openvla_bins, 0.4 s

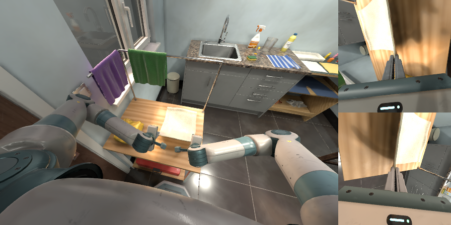R 151 186 711, 14 4 99, 19 -98 1, 3. L -78 141 746, 14 4 99, -20 98 -1, 4. Base. Head 14 52. Camera 1621, 0 -61 -79

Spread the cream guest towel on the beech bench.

122 167 135 125 129 128 1 122 167 135 124 127 129 11 128 128 128 128 128
